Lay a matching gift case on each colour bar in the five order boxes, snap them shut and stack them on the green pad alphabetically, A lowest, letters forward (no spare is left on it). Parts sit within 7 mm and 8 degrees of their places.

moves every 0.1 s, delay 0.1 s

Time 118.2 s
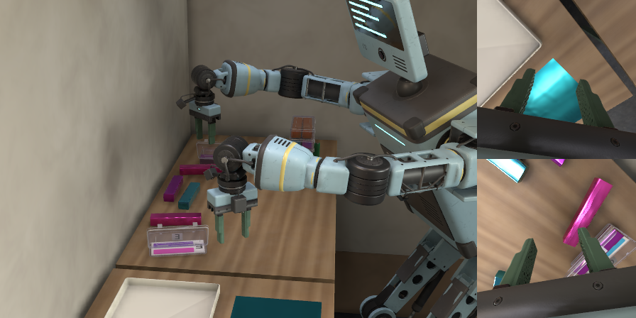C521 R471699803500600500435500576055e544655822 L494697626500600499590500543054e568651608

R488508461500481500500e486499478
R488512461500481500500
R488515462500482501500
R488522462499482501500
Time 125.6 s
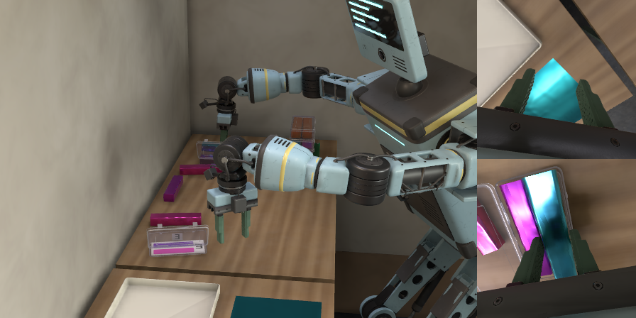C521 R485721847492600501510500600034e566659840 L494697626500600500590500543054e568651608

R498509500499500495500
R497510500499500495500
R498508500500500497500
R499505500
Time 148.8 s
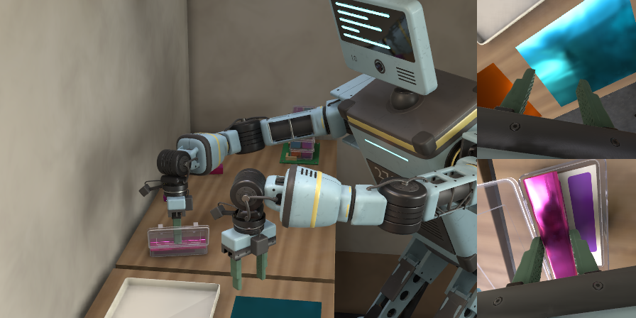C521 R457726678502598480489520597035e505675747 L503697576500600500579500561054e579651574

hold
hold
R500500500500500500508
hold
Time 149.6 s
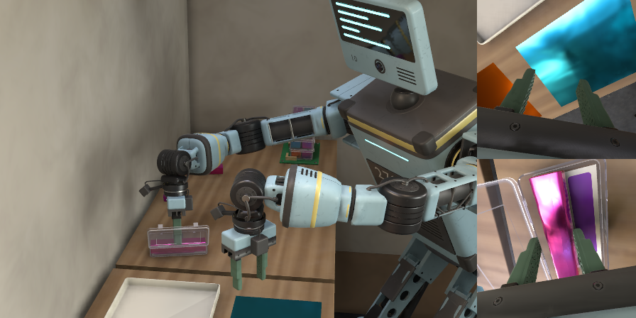C521 R457726678502598479489521597043e505676748 L503697576500600500579500561054e579651574

R499481507508499501500
R498480520509494502500
R497486535509489502500
R496492547508485502500
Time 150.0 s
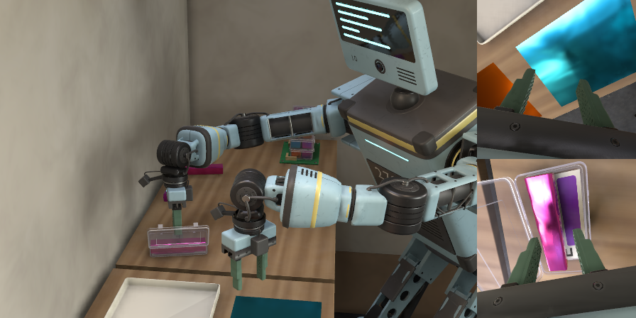C521 R456720684501599490483510598043e504672748 L503697576500600500579500561054e579651574

R496495551507483501500
R496497550505482501500
R496499547503481500530
R497500544501481500500
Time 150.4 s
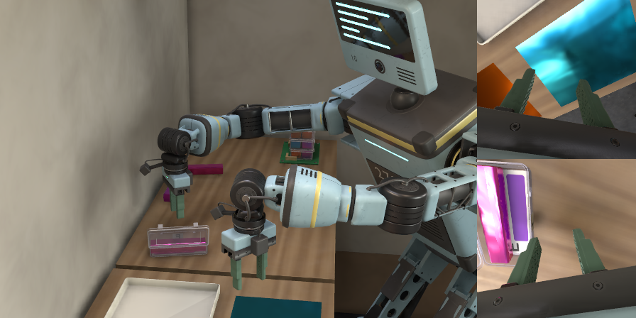C521 R455718705500600499458501591043e506669761 L503697576500600500579500561054e579651574

R497500542500482500500
R497500542500482499500
R497500541500482499500
R496500541500482500500
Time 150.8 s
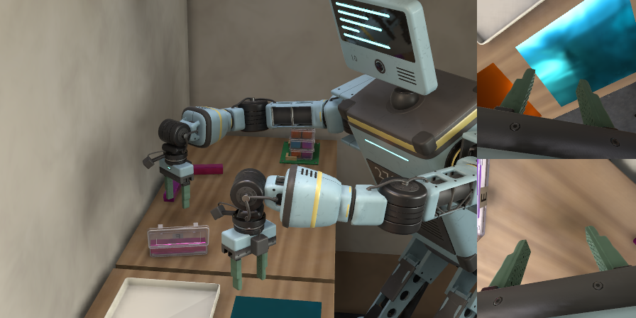C521 R454718721500600500437500578073e510667773 L503697576500600500579500561054e579651574

R496500541500481500500
R497500541500481500500
R497500542500482500500
R497500543500482500500
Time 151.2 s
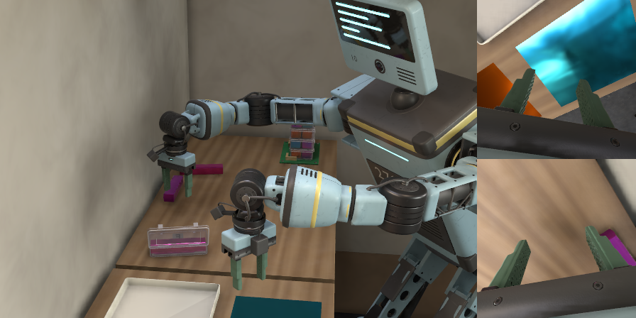C521 R452718741500600500416500555073e515666783 L503697576500600500579500561054e579651574

R496500545500481500500
R496501547500481500500
R497501547500482500500
R497502543500484500500
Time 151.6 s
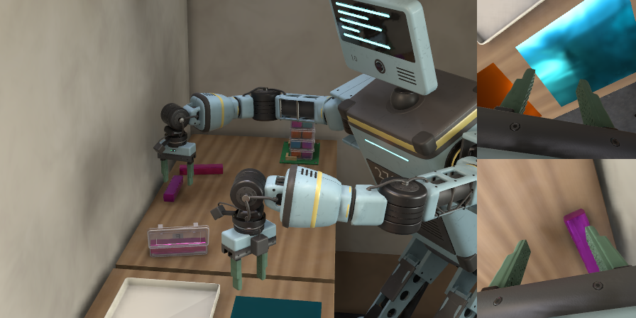C521 R450718761500600500405500530073e521664791 L503697576500600500579500561054e579651574

R497503537500487500500
R498505525500492500500
R499506514500495500500
R500504506
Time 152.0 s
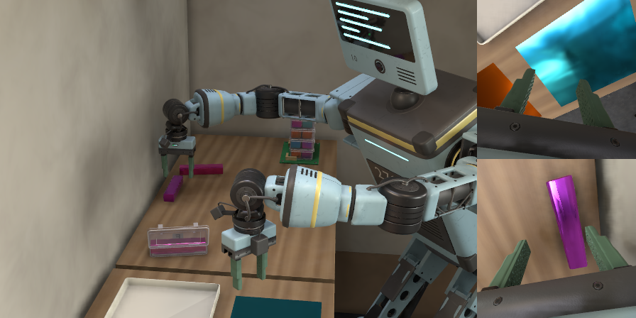C521 R450719774500600500401500515073e524663795 L503697576500600500579500561054e579651574

hold
R500500500
hold
R499501500
R497505502
R496510503
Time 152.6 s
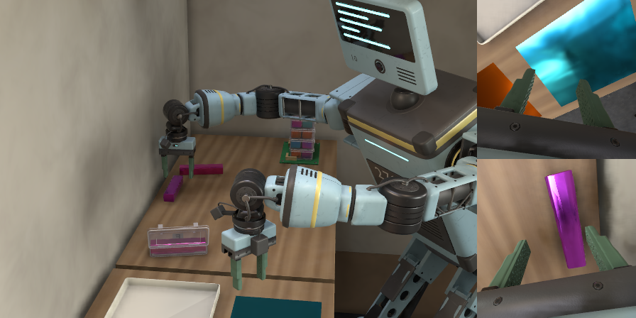C521 R449720776500600500401500513073e524663795 L503697576500600500579500561054e579651574

R497516502
R499518501e498501498
R500515500
R500508501
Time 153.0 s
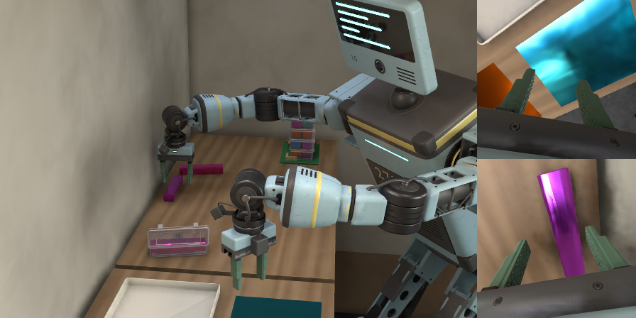C521 R448727776500600500401500513073e523665794 L503697576500600500579500561054e579651574

R500504500
R500501500
hold
R500500500500500500460
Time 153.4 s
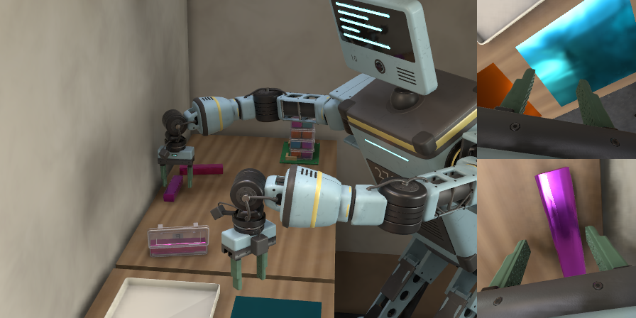C521 R448729777500600500401500513073e523665793 L503697576500600500579500561054e579651574

hold
hold
hold
hold
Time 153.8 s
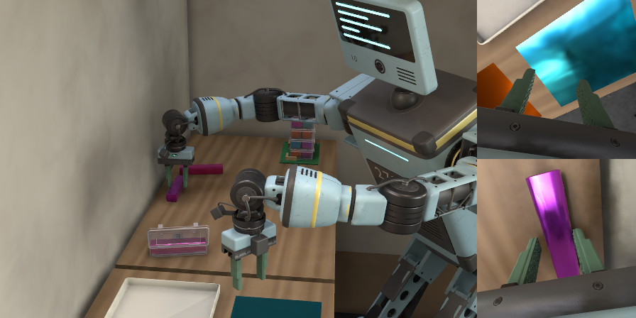C521 R448729777500600500401500513035e523665793 L503697576500600500579500561054e579651574

hold
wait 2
R500493499500501500500
R500486497500503500500
R501477490500508500500
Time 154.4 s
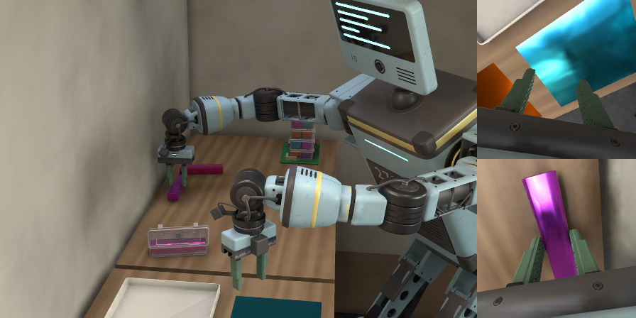C521 R448727776500600500401500514035e523665794 L503697576500600500579500561054e579651574

R501472482500514500500
R501474474500518500500
R501481469500519500500
R502487467501519500500
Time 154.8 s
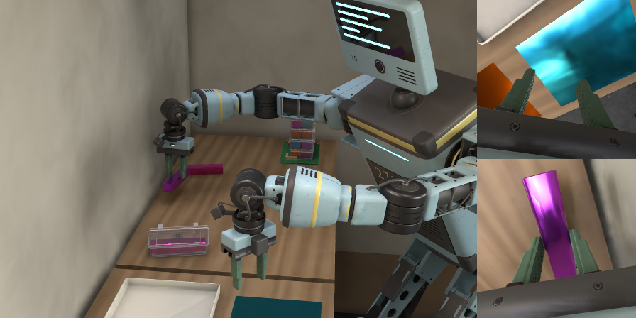C521 R449716768500600500406500535035e522662793 L503697576500600500579500561054e579651574

R502492466501519499500
R502495466500520500500
R502497466500520500500
R502498468500520500500
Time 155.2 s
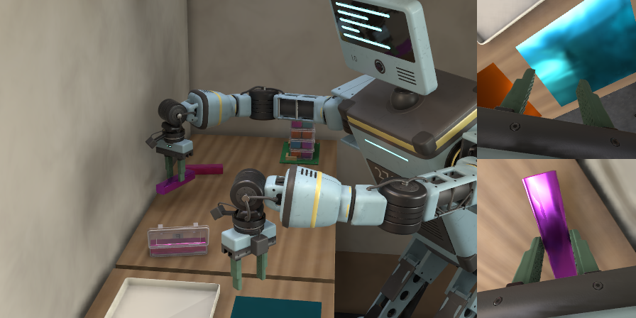C521 R450713753500600500420500561035e519663788 L503697576500600500579500561054e579651574

R501498468500519500500
R501499467500519500500
R502499467500520500500
R502500466500520500500
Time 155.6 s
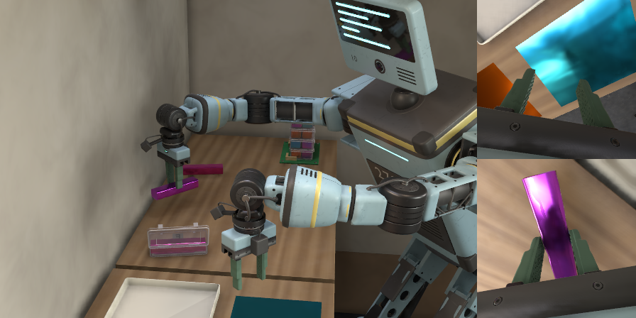C521 R450713739501600500441500581035e515664782 L503697576500600500579500561054e579651574

R502500466500520501500
R502500464500520501500
R502499463500519500500
R502500464500517500500e490499477
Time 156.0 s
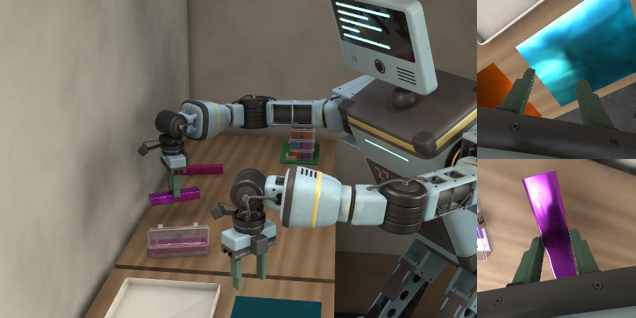C521 R451712724500600500468500595035e511666774 L503697576500600500579500561054e579651574

R502500468500515500500
R501500477500511500500
R501500485500507500500
R500500493
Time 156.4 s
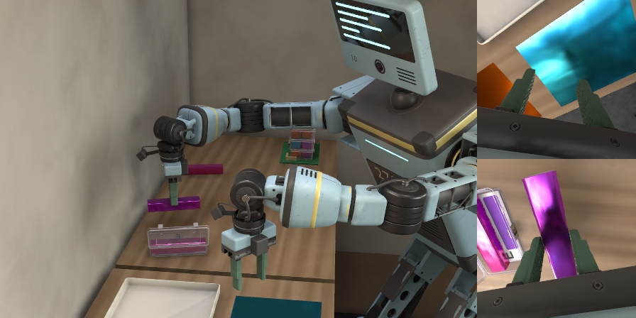C521 R451712712500600500486500599035e507666765 L503697576500600500579500561054e579651574

hold
R500500500
hold
R501500499
R501500496500500501500
R501500490
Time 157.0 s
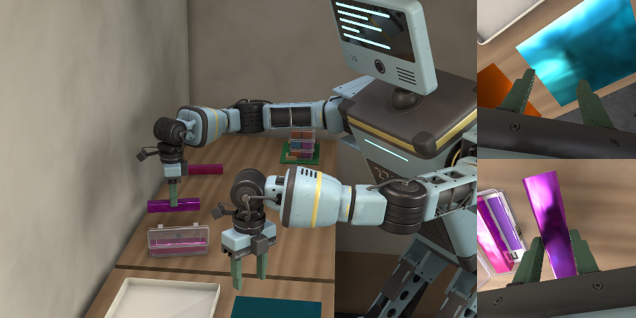C521 R452713710500600500488500599035e507666764 L503697576500600500579500561054e579651574

R502501481500500502500
R504501472500500503500
R505501467500500503500
R504501467500500504500
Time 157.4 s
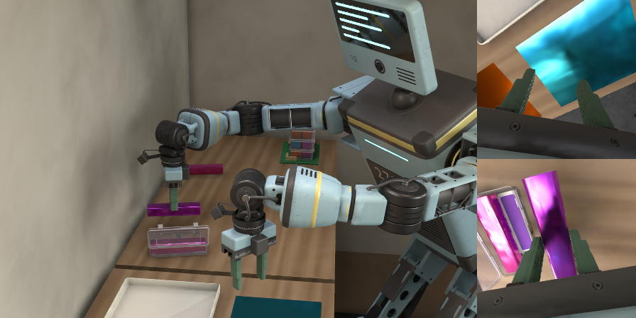C521 R453713703497600500488500599035e505666760 L503697576500600500579500561054e579651574

R504503470499500504500
R504504474499500503500
R504507482
R504509490500500501500
